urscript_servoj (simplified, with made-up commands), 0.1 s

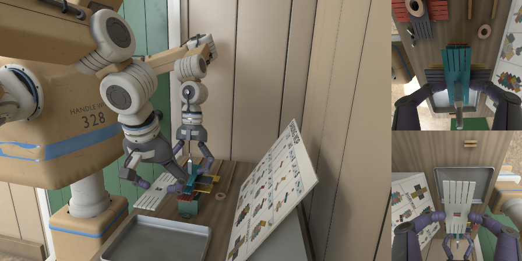R joints 130 45 -118 126 -53 24 -1, 332 -193 192, 2 34 -94, -100 6 0, 37, tips 0 -27 130, 0 27 131. L joints 111 9 -106 109 -60 12 12, 331 39 119, 0 -20 -98, 100 -1 0, 39, tips 0 30 130, 0 -26 131. Torso joints 507. Base. Camera 522 -631 465, -24 93 -29, 97 25 0
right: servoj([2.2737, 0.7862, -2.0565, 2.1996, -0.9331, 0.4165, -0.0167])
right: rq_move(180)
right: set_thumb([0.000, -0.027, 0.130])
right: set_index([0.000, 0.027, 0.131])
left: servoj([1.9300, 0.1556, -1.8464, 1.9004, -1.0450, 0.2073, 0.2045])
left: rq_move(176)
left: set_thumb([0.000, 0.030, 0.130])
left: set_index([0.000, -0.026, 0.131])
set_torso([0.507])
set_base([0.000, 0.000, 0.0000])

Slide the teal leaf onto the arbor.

right: servoj([2.2738, 0.7872, -2.0569, 2.1994, -0.9333, 0.4168, -0.0179])
right: rq_move(210)
right: set_thumb([0.000, -0.023, 0.128])
right: set_index([0.000, 0.021, 0.128])
left: servoj([1.9291, 0.1529, -1.8465, 1.8967, -1.0444, 0.2072, 0.2038])
left: rq_move(159)
left: set_thumb([0.000, 0.034, 0.131])
left: set_index([0.000, -0.030, 0.131])
